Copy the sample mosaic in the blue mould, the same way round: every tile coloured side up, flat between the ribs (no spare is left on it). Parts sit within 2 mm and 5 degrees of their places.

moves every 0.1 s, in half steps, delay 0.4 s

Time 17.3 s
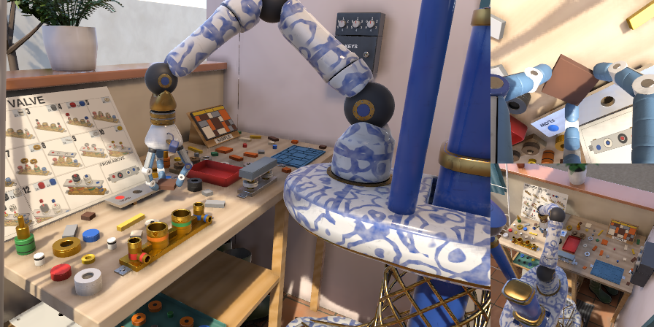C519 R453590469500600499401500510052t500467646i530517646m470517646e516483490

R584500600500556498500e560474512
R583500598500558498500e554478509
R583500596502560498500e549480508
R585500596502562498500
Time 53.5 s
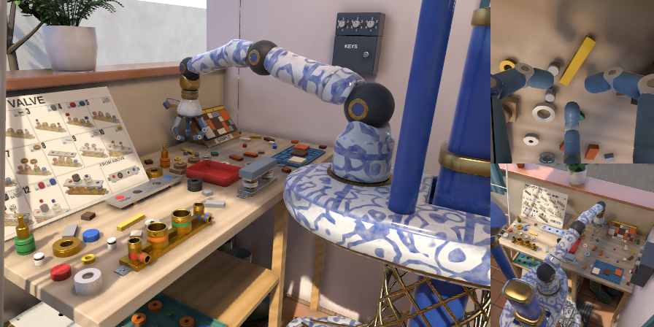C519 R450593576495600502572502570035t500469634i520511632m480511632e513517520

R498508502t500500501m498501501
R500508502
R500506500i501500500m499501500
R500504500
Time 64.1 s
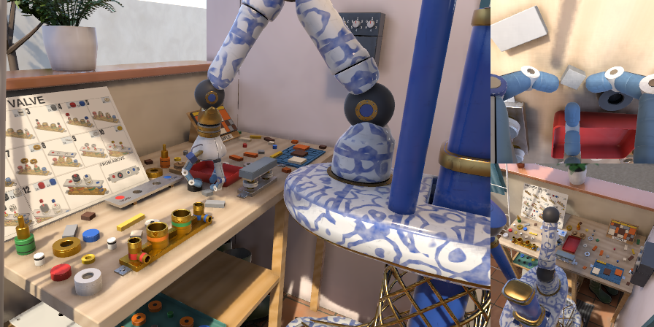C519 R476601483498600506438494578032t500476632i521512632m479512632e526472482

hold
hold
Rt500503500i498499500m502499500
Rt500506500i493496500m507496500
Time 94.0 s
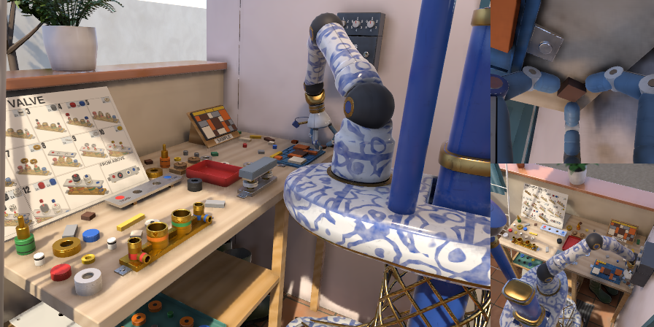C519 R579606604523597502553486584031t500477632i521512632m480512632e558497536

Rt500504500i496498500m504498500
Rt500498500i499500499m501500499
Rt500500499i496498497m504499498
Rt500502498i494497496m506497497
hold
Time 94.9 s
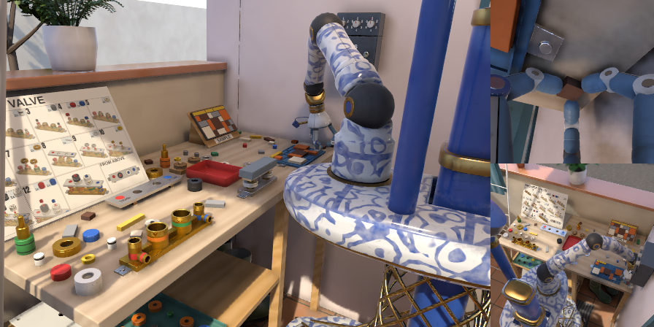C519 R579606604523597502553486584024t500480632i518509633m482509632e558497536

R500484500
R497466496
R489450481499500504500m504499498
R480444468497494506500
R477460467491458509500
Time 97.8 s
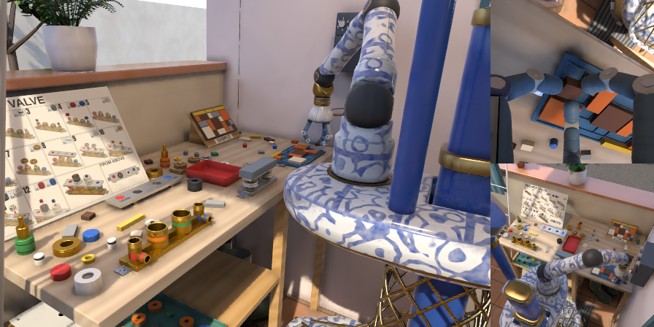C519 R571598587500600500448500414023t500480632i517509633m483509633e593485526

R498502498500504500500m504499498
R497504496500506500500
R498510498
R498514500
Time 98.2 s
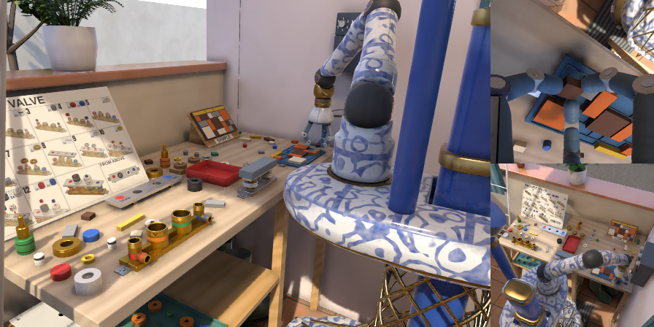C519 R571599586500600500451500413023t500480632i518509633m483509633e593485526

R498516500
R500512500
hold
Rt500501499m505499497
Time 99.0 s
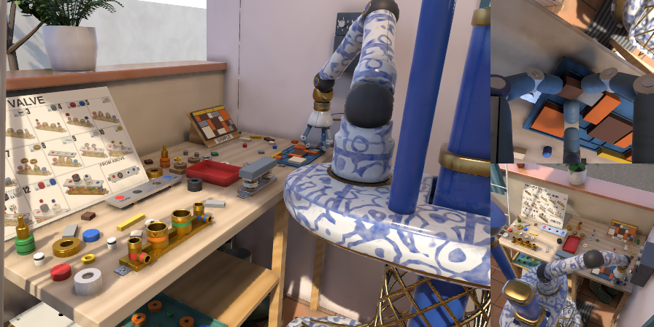C519 R571602586500600500449500414023t500480632i517509632m483509633e593487528

R500498500m506498497
R502498498500502500500t500502499i495498498
R502498498500504500500t500501499m505498497
R502500500i496499498m504499497
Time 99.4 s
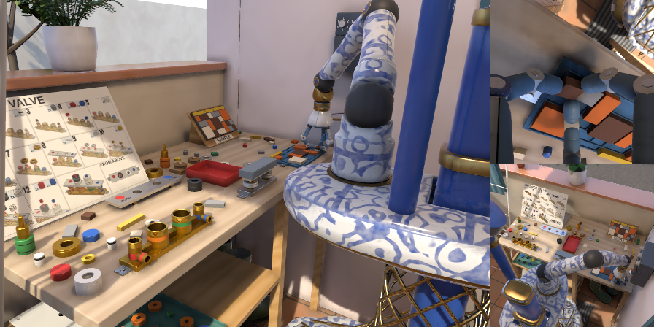C519 R571602586500600500449500414023t500480632i517509632m483509633e593487528

R502502500
R500504500
R500504500m504498498
hold
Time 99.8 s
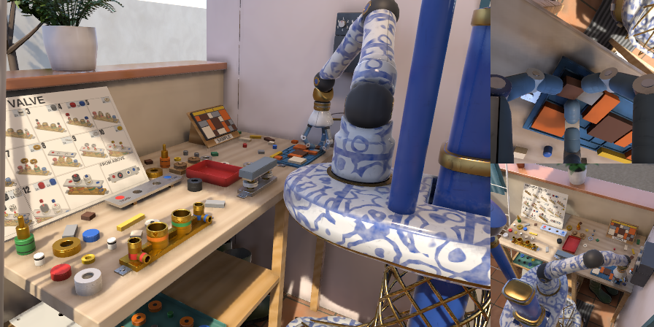C519 R571602586500600500448500415023t500480632i518509633m483510632e593486527

Rt500502499m505498497
Ri495499498
hold
R500500500
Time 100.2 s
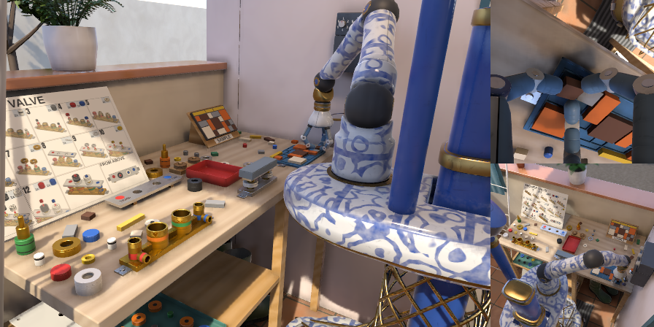C519 R571602586500600500447500415023t500480632i517509632m483510632e593487527

hold
hold
hold
Ri496499499m505498498
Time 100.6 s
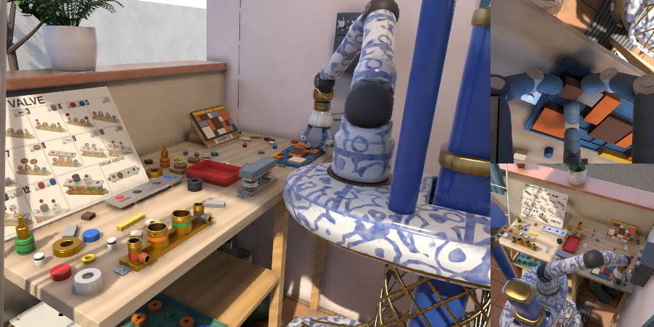C519 R571602586500600500447500415023t500480632i517509632m483509632e593487527

Rt500501499i498499499m502499499
Rt500499500i501500500m499500500
Ri501501500m499501500
Rt500498500i502501500m498501500
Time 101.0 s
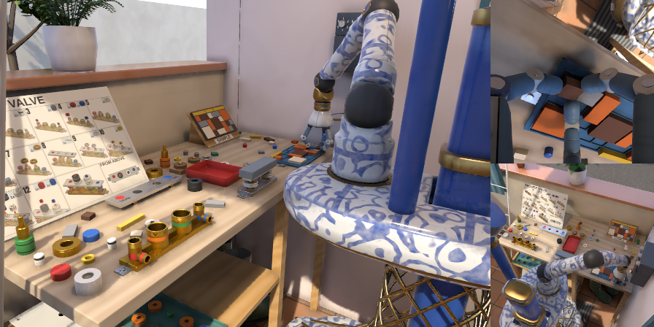C519 R571602586500600500447500415023t500480632i517509632m483509632e593487527

Rt500497500i503502500m498502500
Rm498501500
Ri503502501
hold
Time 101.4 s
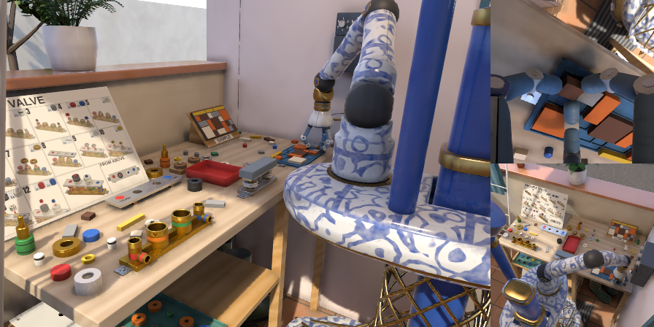C519 R571602586500600500447500415025t500479632i517510632m482510632e593487527

hold
R500478498m499501500
R495452493t500499501
R480430470500506500500
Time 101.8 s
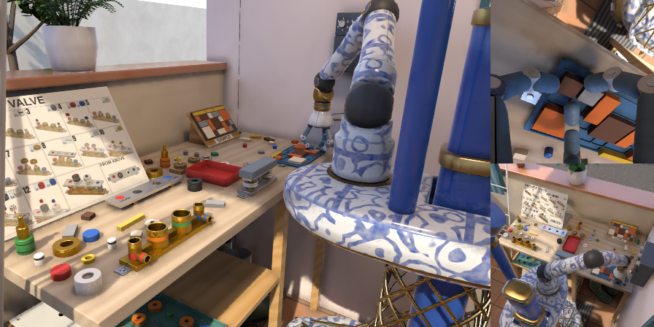C519 R571602586500600500447500415030t500477632i520511632m480511632e593487527

R460424445500512500500
R442440415500518500500
R428464397498522500500
R423486391498524500500
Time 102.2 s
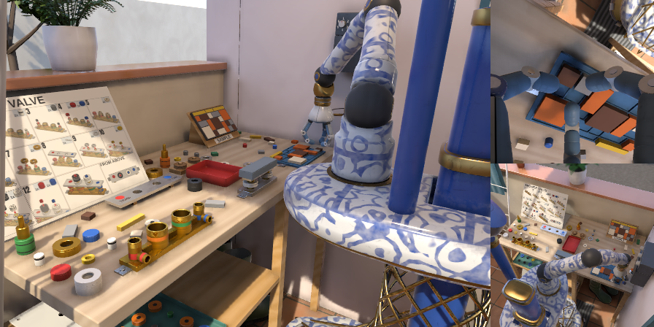C519 R570596585500600500447500415032t500476632i521512633m479512632e593484525

R423496389498526500500
R423500387498528500500
R423500387498530500500
R423502387498532502500
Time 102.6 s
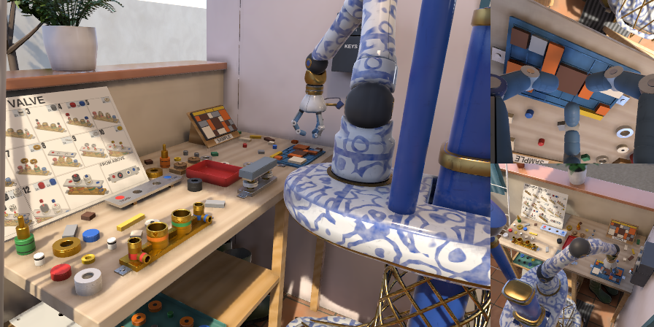C519 R558585567500600501436501423032t500476633i521512633m479512632e585470511

R421502387498534502500
R423500389498534500500
R421500389498534500500
R423502389498534502500
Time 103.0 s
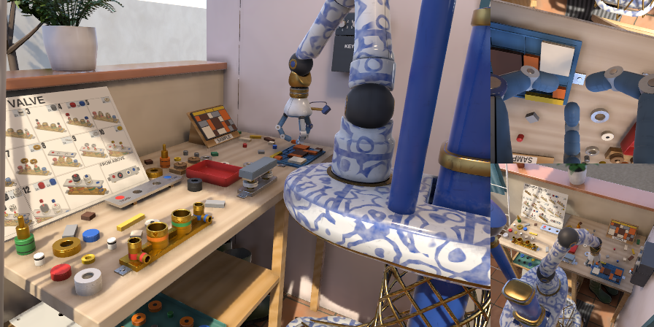C519 R541584543501600501422501438032t500476633i521512633m479512632e574463499

R421502389498534502500
R421500391498532502500
R421502389496530503500
R421502389496530503500
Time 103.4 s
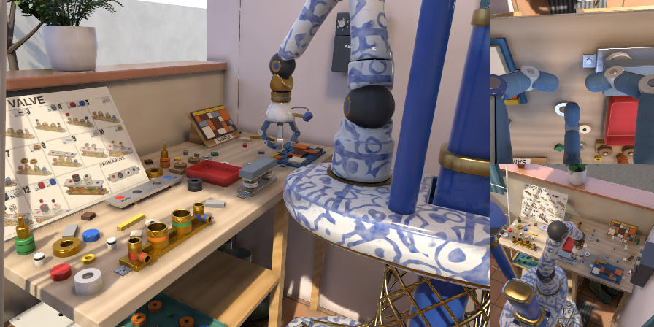C519 R525584520501600501409501459032t500476633i521512633m479512632e566459488

R421502389498528502500
R419506390498526502500e442516506
R421516391498524502500e429522509
R429538402498520502500
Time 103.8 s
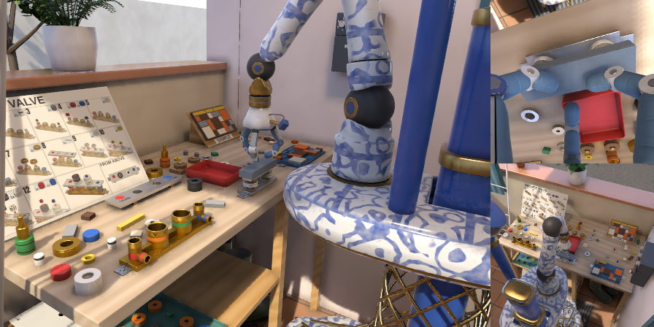C519 R508585497501600501402501481032t500476633i521512633m479512632e559458482

R443556419498516502500
R465562448
R485554476496504503500
R495532491
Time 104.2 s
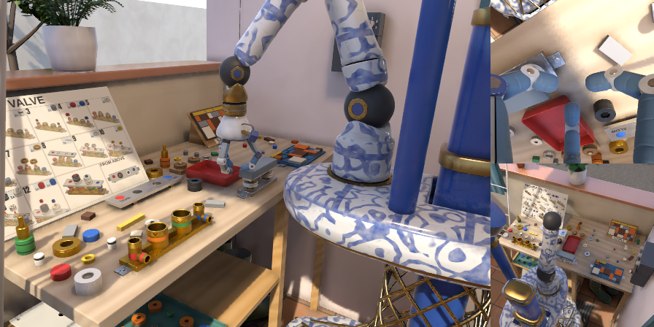C519 R492587474501600501400501500032t500476633i521512633m479512632e546462483

hold
R500500500500500502500
hold
R500502500
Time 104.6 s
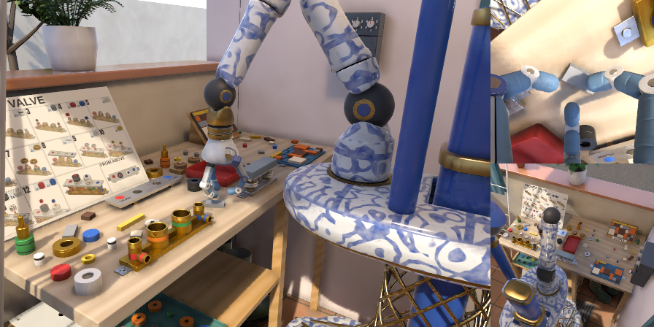C519 R486599465501600500400501506032t500476633i521512633m479512632e530469482

R498514500
R498524502500498500500
R498526502
R500520500
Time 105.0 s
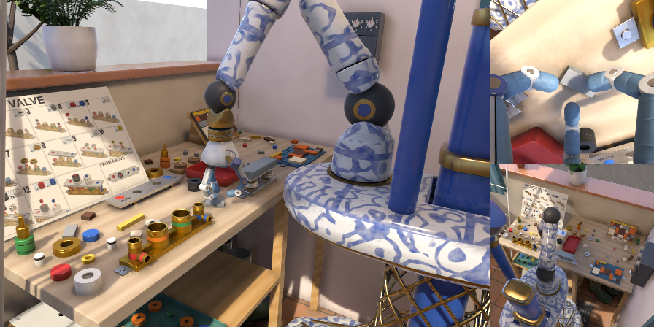C519 R486599465500600500400500506032t500476633i521512633m479512632e529470482

R500512500
hold
hold
hold
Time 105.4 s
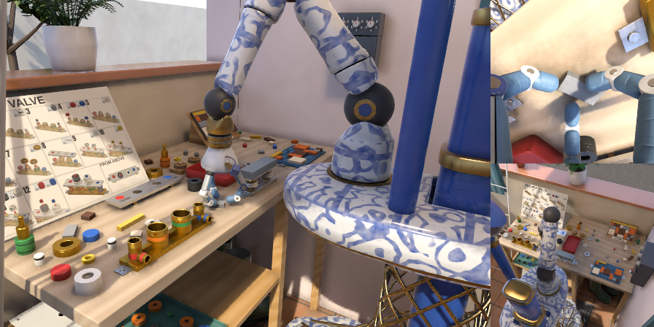C519 R485604465500600500400500505032t500476633i521512633m479512632e526472482

Rt500505500i495498500m505498500
Rm509495500
Rt500505500i495498500m504498500
Rt500504500i499500500m500499500
Rt500500499i497498498m503499498
Rt500501498i495497496m505497496
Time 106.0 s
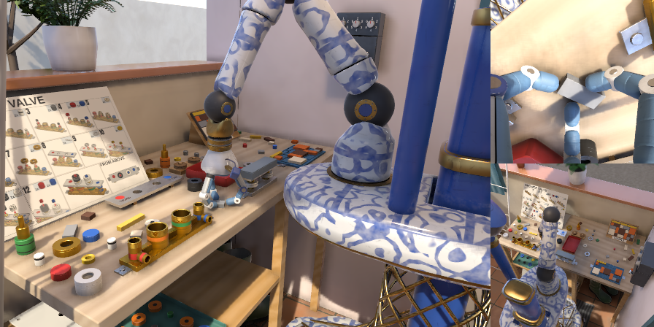C519 R485605465500600500400500505031t500476633i521512633m480512632e525473482

Rt500499498i496497497m505498497
Ri496499498
hold
Rt500501500
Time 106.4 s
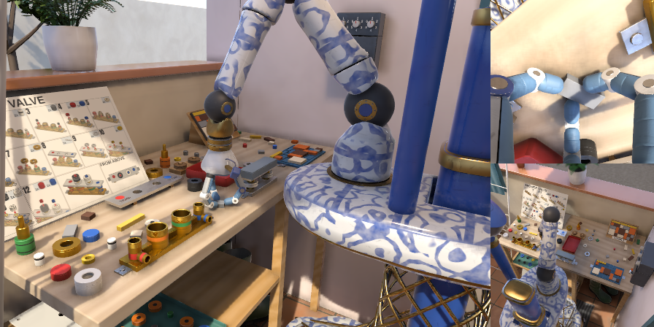C519 R485605465500600500400500505024t500481633i518511633m482510633e525473482

hold
R500490500
R500474500i495499498
R505454505500502500500i496499498m504499498
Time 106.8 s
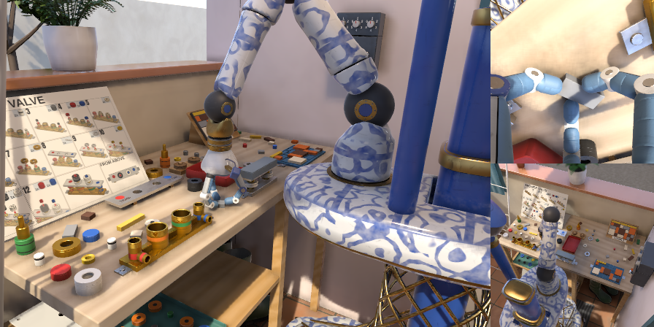C519 R485605465500600500400500505024t500480631i518509633m482509632e525473482

R508434513500508500500
R519426534500518500500
R532426562500528500500
R546440587500540498500
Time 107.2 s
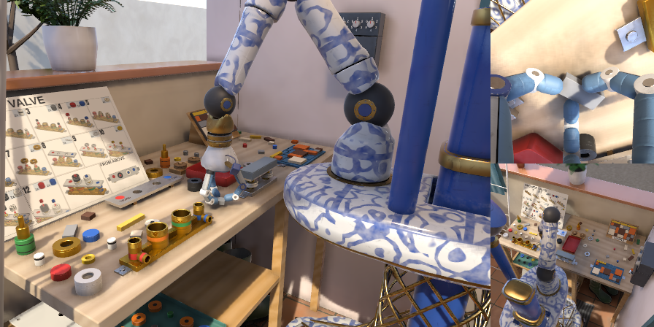C519 R485601465500600500400500505024t500480631i518509633m482509632e526471482

R554464604500548498500i495499498m505499498
R557484612500554498500i495498497
R560494615502558498500t500501499i494498497m506498497
R559498613502562500500
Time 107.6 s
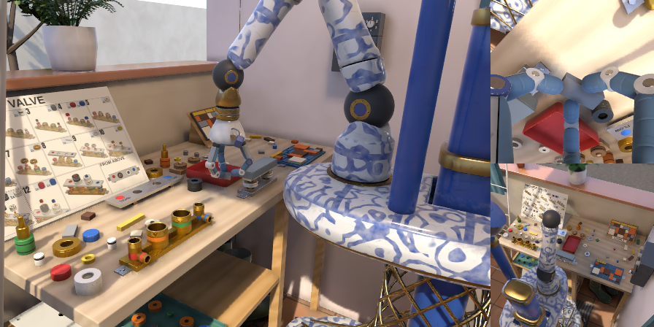C519 R490586475499600500402499520024t500480631i518509633m482509632e542463482

R559500613502564500500
R560500615502566500500
R560500615502570498500
R559500613502570498500
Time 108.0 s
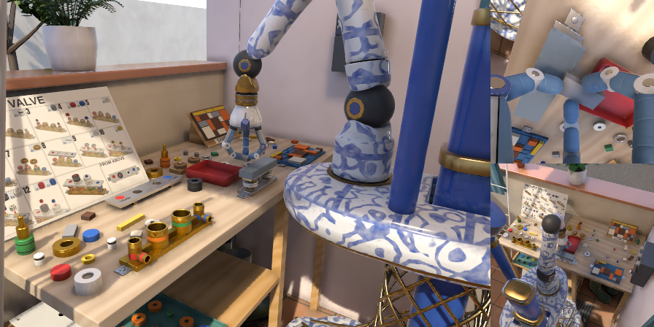C519 R502583498500600500417500556024t500480631i519509633m483509633e554459482

R560500615502570500500e514512545
R560500615502568500500
R560500617502566500500
R557500614502564498500
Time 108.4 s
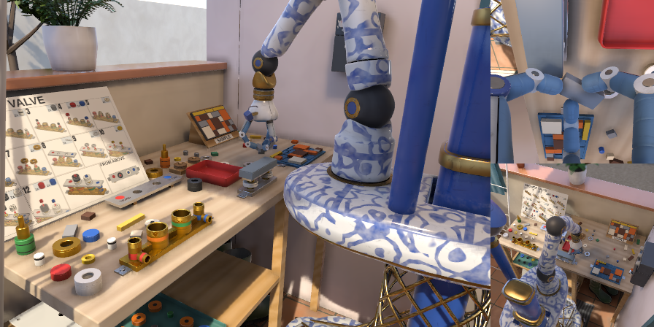C519 R515583522500600499454500589024t500480631i518509633m482509633e557459486

R560500615502560498500
R560504617502556500500
R560514615502552500500
R554532604502546498500
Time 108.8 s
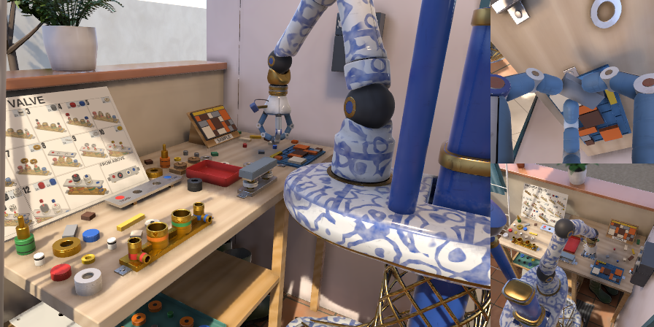C519 R529583549500600499506501600024t500480631i518509633m482509633e560464499

R544554587502538500500
R530564561504524499500
R516560532504512499500t500501500
R506542511
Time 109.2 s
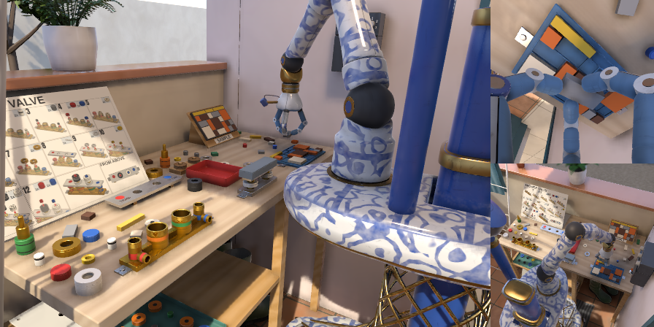C519 R540585570500600499539501592024t500480631i518509633m482509633e561469509

R500520502
Ri495499498m505499498
Ri496499498
hold
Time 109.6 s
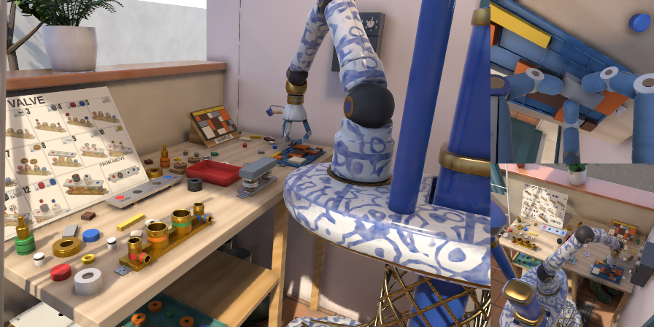C519 R545597581500600499553501585024t500480631i518509633m482508633e560478521

R500504500
R498514500500498500500
R496518501e504510512
R498516500
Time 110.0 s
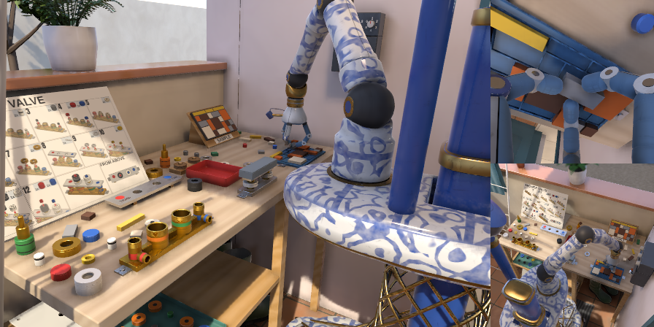C519 R545598581500600500553500585024t500480632i518509633m482508633e559479523

R500510500
R500504498
Ri495499498
hold
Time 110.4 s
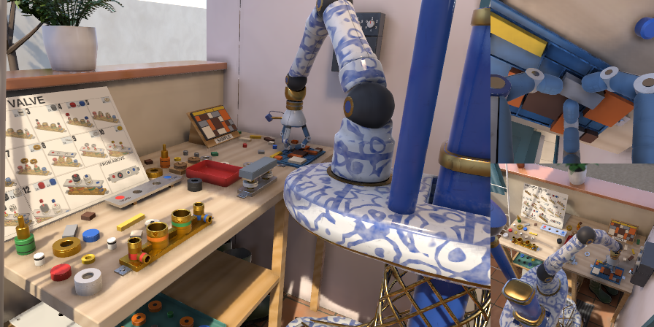C519 R545601581500600500552500585024t500480632i519509633m483508633e559481524

Ri494499497m505499497
Ri497499499m503499499
Rt500499500i499500500m500500501
Ri501500500m499500500
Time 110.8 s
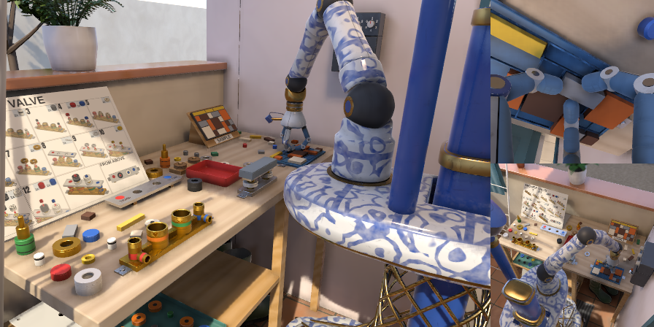C519 R545602581500600500552500585024t500480632i519509633m483509632e560481524

Rt500498500i502501500m498501500
Rt500497500i503502500m497502500
Rt500497500i503502500m496502501
Rm496502501
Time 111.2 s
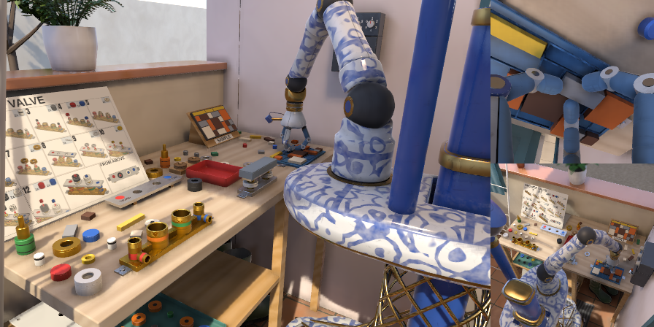C519 R545602581500600500552500585024t500480632i519509633m483509632e560481524

Rm496502501
hold
Rm497502501
hold
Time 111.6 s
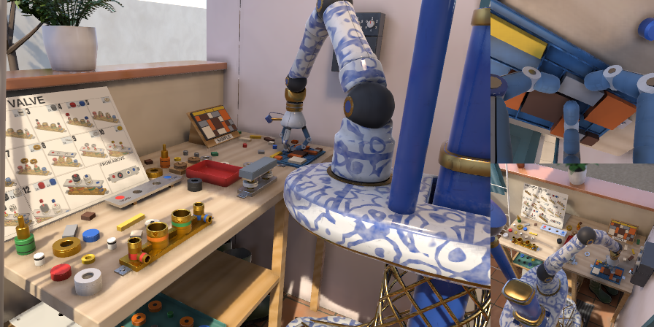C519 R545602581500600500552500585030t500477632i522511633m480510632e560481524

hold
R498484500
R490468501500508500500
R464466501500534500500m500500501
R436476500500564500500t500500501i499501500m501500500
R424486502500582500500
R426494502500588500500i499501499
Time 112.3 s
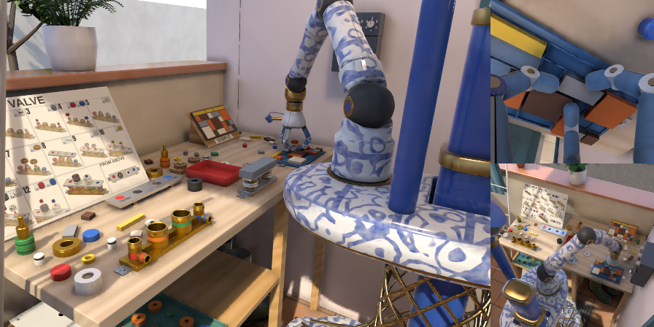C519 R545601581500600500552500585033t500476632i522511633m477512633e560481524

R428504501500586500500t500499500
R430508503502580500500
R446516501502556500500m501500500
R466520500500532500500
